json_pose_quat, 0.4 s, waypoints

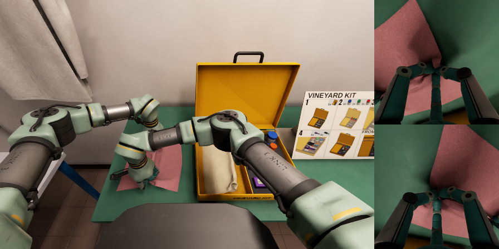R 375 162 12, 1 0 -100, 100 -8 1, 4, tips 0 -3 143, 10 8 142, -12 8 142. L 551 148 12, -1 0 -100, 100 -8 -1, 2, tips 0 4 143, 10 -7 141, -9 -7 143. Base. Head 0 46. Camera 106 1 618, 69 0 -72, 0 -100 0
{"right": {"position": [0.375, 0.162, 0.012], "rotation": [0.004, 0.735, 0.678, 0.003], "gripper": 0.004, "thumb": [0.000, -0.003, 0.143], "index": [0.010, 0.008, 0.142], "middle": [-0.012, 0.008, 0.142]}, "left": {"position": [0.551, 0.148, 0.012], "rotation": [0.002, -0.733, -0.680, 0.002], "gripper": 0.002, "thumb": [0.000, 0.004, 0.143], "index": [0.010, -0.007, 0.141], "middle": [-0.009, -0.007, 0.143]}, "base": [0.000, 0.000, 0.000], "head": [-0.001, 0.803]}

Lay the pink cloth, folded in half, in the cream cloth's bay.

{"right": {"position": [0.379, 0.161, 0.009], "rotation": [0.005, 0.735, 0.678, 0.004], "thumb": [0.000, 0.014, 0.132], "index": [-0.008, -0.005, 0.129], "middle": [0.005, -0.003, 0.131]}, "left": {"position": [0.546, 0.148, 0.008], "rotation": [0.004, -0.733, -0.680, 0.004], "gripper": 0.008, "thumb": [0.000, -0.015, 0.132], "index": [-0.005, 0.003, 0.131], "middle": [0.014, 0.008, 0.127]}, "head": [0.000, 0.802]}
